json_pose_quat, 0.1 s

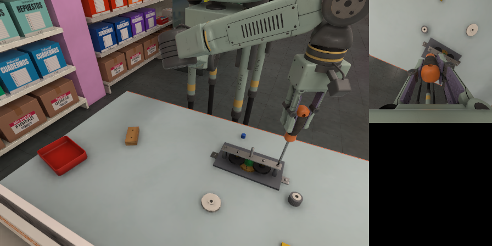R 532 428 210, 1 0 -100, 59 -81 0, 30. Base. Camera 1002 440 520, -64 -45 -63, -57 82 0
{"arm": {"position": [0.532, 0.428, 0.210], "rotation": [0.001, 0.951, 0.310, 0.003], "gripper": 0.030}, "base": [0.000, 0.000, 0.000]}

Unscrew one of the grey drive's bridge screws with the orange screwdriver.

{"arm": {"position": [0.532, 0.429, 0.209], "rotation": [0.000, 0.836, 0.549, 0.004], "gripper": 0.000}}
